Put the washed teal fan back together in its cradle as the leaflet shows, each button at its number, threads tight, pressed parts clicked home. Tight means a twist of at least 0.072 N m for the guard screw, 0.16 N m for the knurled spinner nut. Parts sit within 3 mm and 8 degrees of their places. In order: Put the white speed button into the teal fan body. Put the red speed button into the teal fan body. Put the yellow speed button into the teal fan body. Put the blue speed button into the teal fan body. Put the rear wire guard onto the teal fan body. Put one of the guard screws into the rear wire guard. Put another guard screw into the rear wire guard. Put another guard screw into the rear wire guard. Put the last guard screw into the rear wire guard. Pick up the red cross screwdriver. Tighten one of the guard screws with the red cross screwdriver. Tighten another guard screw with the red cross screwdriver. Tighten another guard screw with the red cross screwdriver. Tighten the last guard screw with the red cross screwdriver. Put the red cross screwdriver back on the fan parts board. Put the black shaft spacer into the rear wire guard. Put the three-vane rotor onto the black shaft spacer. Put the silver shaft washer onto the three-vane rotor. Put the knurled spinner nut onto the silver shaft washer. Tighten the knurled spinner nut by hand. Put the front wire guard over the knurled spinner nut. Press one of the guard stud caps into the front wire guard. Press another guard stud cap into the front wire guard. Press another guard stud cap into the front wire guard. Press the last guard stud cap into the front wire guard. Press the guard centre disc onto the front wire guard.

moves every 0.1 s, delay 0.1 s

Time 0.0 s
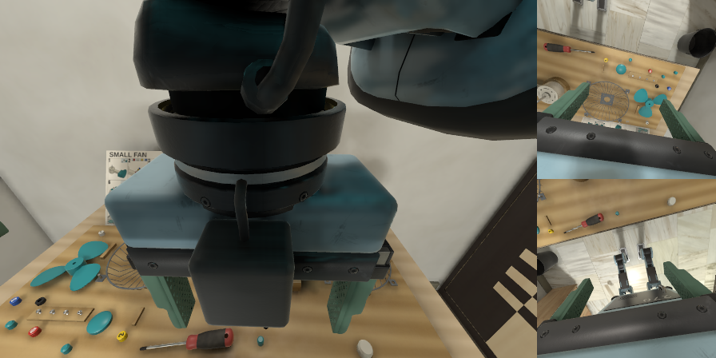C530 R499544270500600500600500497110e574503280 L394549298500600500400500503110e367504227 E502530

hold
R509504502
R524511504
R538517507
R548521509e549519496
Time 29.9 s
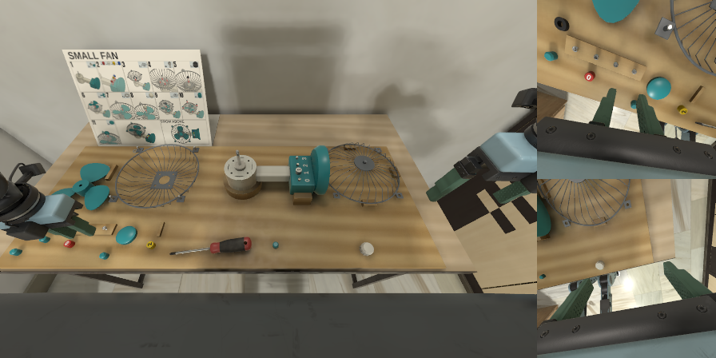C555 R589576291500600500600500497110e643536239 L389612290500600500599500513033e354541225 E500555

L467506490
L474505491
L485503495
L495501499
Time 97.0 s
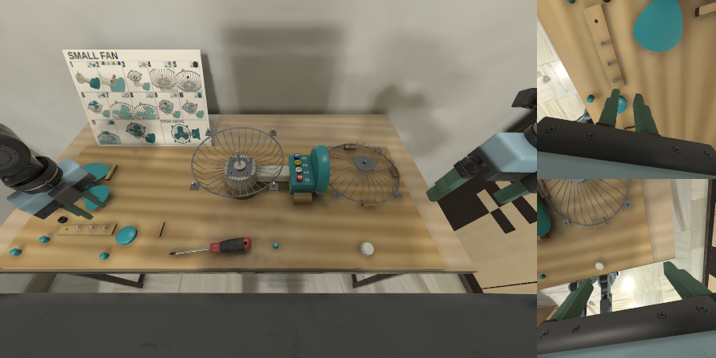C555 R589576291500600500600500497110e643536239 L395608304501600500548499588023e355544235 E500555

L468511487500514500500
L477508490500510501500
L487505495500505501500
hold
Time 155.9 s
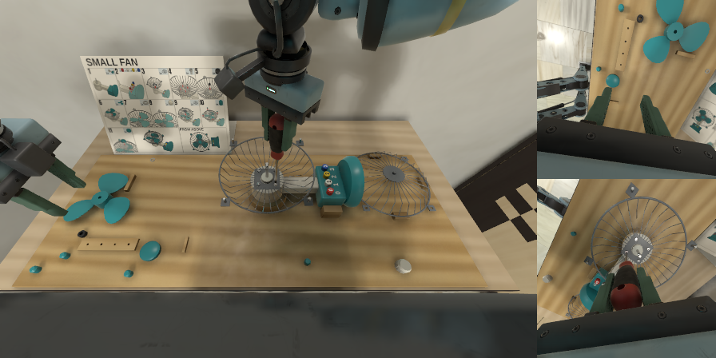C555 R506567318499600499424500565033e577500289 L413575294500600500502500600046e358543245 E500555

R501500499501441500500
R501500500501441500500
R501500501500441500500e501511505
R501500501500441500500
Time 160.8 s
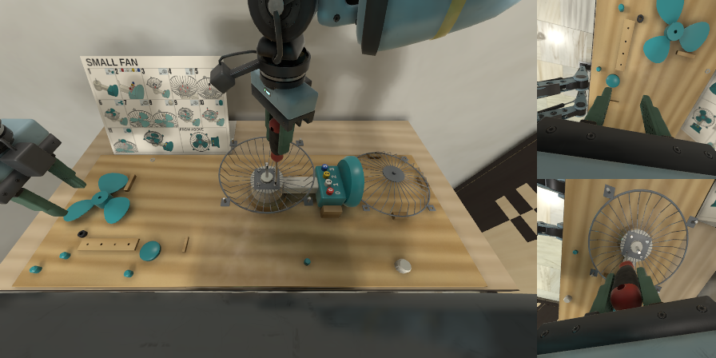C555 R506569319499600500450500587033e576498288 L413575294500600500502500600046e358543245 E500555

R500503500500500500500
hold
hold
R500499500
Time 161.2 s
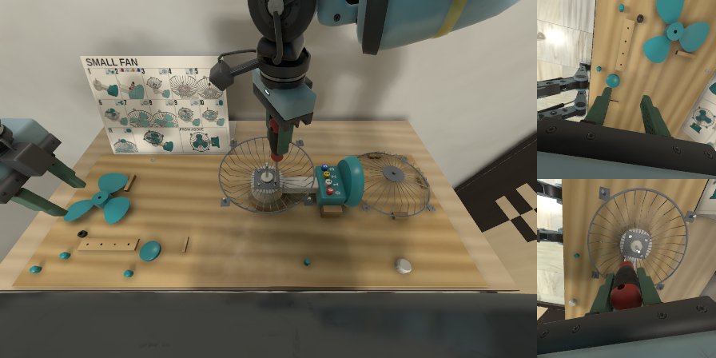C555 R506569319499600500457499590033e576498288 L413575294500600500502500600046e358543245 E500555

R500496500500498500500
R500494500500480500500
R501496500500457500500
R501499500500444500500
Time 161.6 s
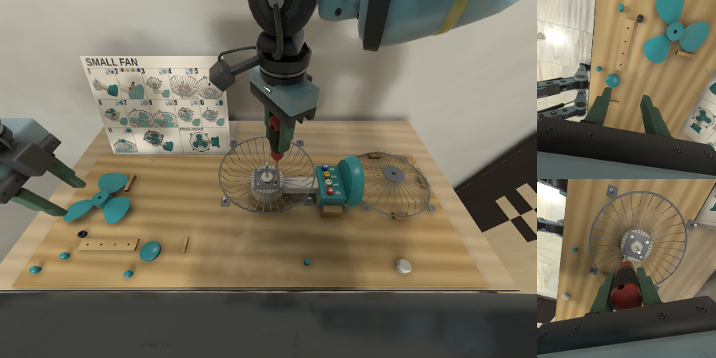C555 R506567318499600500447500585033e576498288 L413575294500600500502500600046e358543245 E500555

R501500500500441500500e504513506
R501500500500441500500
R501500499501442500500
R501500500501442500500
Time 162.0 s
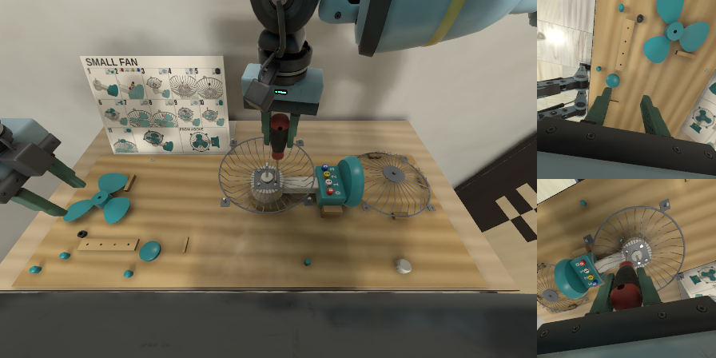C555 R507567318500600499400500505033e578504291 L413575294500600500502500600046e358543245 E500555

R501500501500441500500e501512505
R501500501500441500500
R500500501501441500500
R500500500501441500500e500508503
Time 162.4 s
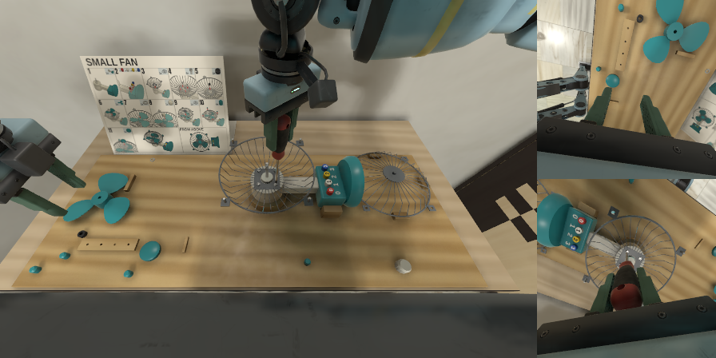C555 R507567319500600499432499427033e579510293 L413575294500600500502500600046e358543245 E500555

R500500501500441499500
R500500501500441500500
R500500501500441500500
R500500501500442500500e500509503
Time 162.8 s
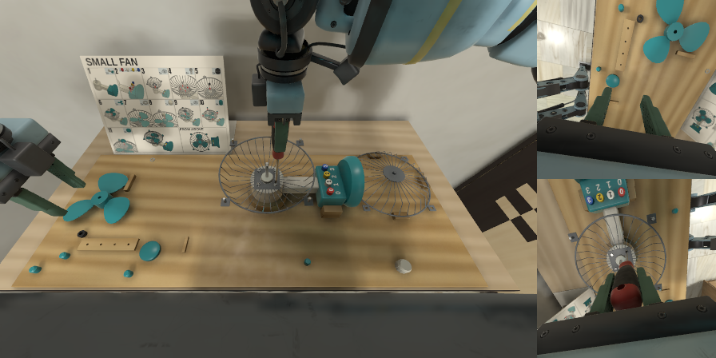C555 R507567319501600500512500401033e580514294 L413575294500600500502500600046e358543245 E500555

R499500500500441500500
R499500500501441500500
R499500500501441500500e500508502
R499500500500442500500
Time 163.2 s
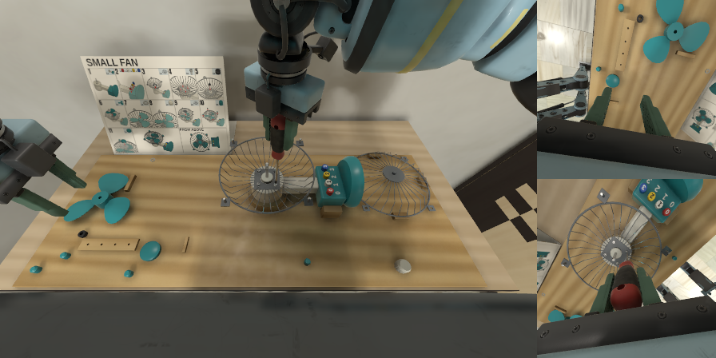C555 R507567319501600501578500437033e580519296 L413576294500600500502500600046e358543245 E500555

R499500500500441499500
R499500500501441499500e500505501
R499500500500443500500
R500502500500461500500
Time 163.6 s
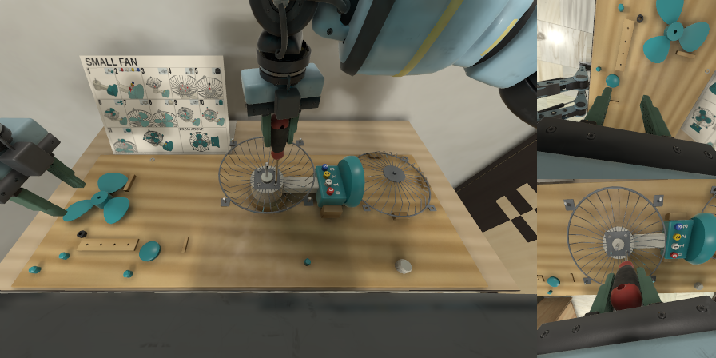C555 R507567319500600501596499530033e579522296 L413575294500600500502500600046e358542245 E500555

R500505500500484500500
R500505500
R500502500500500500500
hold
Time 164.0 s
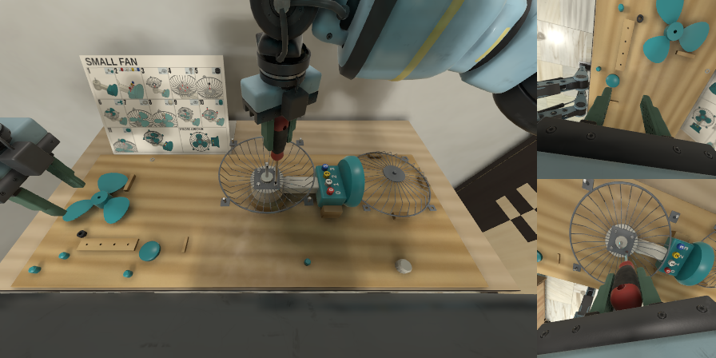C555 R506568319500600501586500552033e580523297 L413575294500600500502500600046e358542245 E500555

hold
R500502500500524500500
R501502500500549500500e499493499
R501502500500559500500
R501502500499559500500
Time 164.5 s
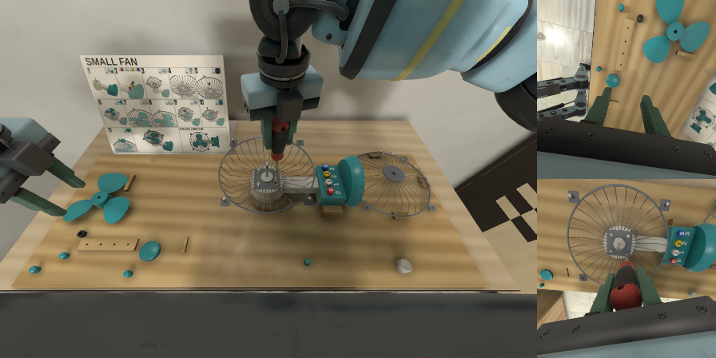C555 R506568319500600501595500530033e579522297 L413575294500600500502500600046e358542245 E500555

R501502500499558500500
R501502500499559500500e502491497
R501502500500559500500
R501502499500558500500
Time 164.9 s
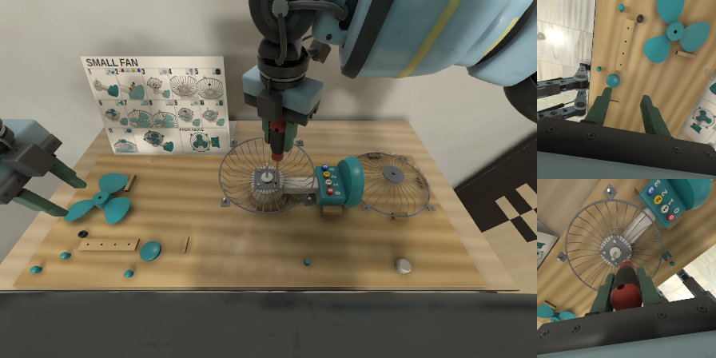C555 R507569319501600501584500446033e580520296 L413576294500600500502500600046e358543245 E500555

R501502499500558500500
R500502499500559500500
R500502500499559500500e500490497
R500503500499559500500
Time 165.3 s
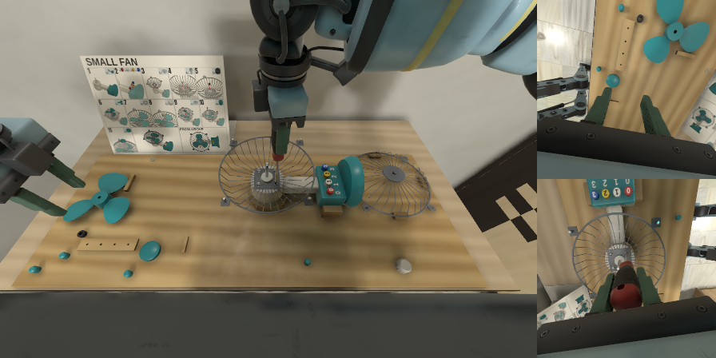C555 R507568319501600500513500401033e580516295 L413575294500600500502500600046e358543245 E500555

R500502499500559500500
R499502499500559500500
R499502499500559500500e498488496
R499502500500559500500
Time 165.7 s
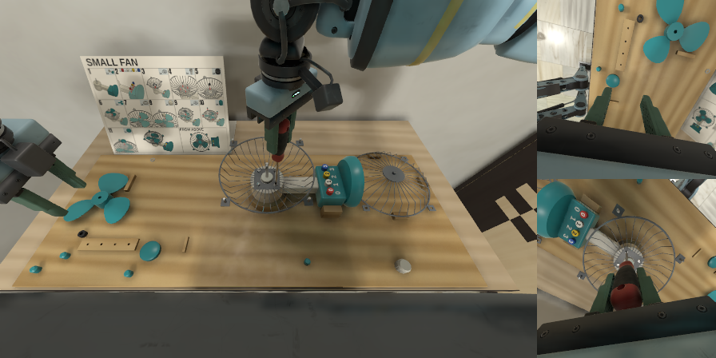C555 R507569319500600499425499434033e580512294 L413575294500600500502500600046e358543245 E500555

R499502500500558500500
R499502500500559500500e497487495
R499502500500559500500
R499503501499559500500
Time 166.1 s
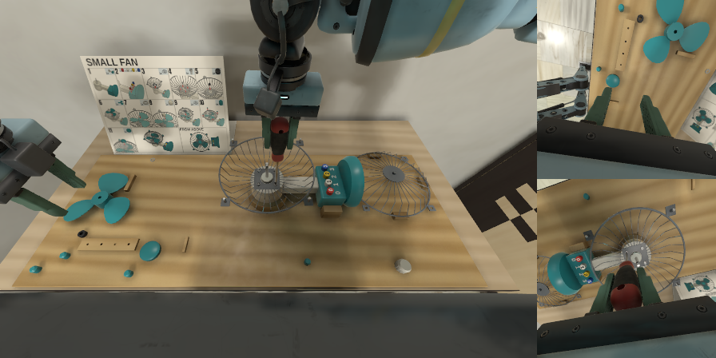C555 R507569318499600499401499515033e579507292 L413575294500600500502500600046e358543245 E500555

R499503501499559500500e495486494
R499503501500555500500
R499503500500535500500
hold
